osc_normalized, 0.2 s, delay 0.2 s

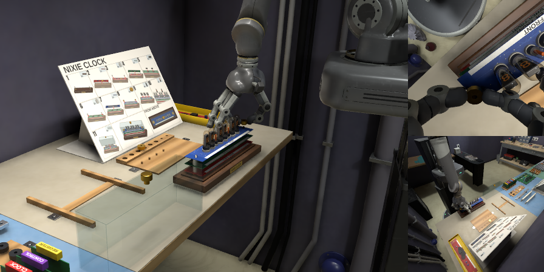R 385 -149 99, 0 0 -100, 83 56 0, 18, tips 0 -24 157, 30 95 176, 0 18 159, -30 95 176. Base. Camera 135 1078 541, 27 -89 -36, -95 -30 3

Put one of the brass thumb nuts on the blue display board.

[-0.005, 0.004, -0.008, 0.000, 0.000, 0.000, 0.95, 0.000, 0.000, 0.000, 0.000, 0.000, 0.000, 0.000, 0.000, 0.000, 0.000, 0.000, 0.000, 0.000, 0.000, 0.000]
